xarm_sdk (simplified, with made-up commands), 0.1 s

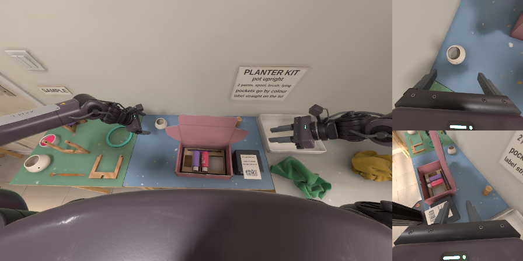R 384 -310 228, 28 65 -71, 92 -40 0, 40. L 522 271 110, 38 -28 -88, -90 -32 -29, 100. Base. Head 0 58. Camera 122 1 685, 53 0 -85, 0 -100 0
right.set_servo_cartesian([384.2, -310.5, 227.9, -179.8, -44.8, 66.4])
right.set_gripper_position(306)
left.set_servo_cartesian([521.8, 271.2, 109.5, -161.7, -22.1, -77.6])
left.set_gripper_position(769)
base.move(0.0, 0.0, 0.0)
head.move(0.1, 58.1)

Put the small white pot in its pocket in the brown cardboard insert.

right.set_servo_cartesian([384.5, -310.9, 227.5, -179.7, -44.8, 66.4])
left.set_servo_cartesian([551.4, 255.2, 111.3, -170.5, -13.2, -81.1])
base.move(-0.1, 0.0, 0.0)
